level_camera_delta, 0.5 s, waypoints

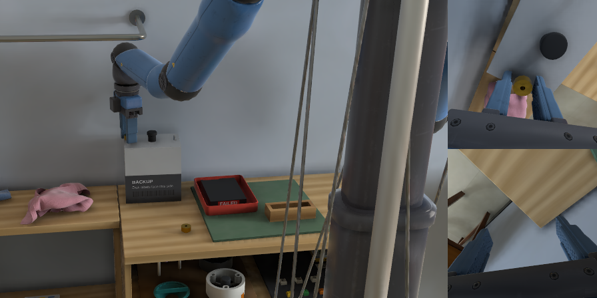R 461 608 1729, -1 99 10, -93 -4 37, 94. L -245 632 1668, 0 100 0, 47 0 -88, 32. Base. Camera 813, 1 37 93, 100 -3 0

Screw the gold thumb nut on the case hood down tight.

R500500500 L500500500500468501500 B500500500
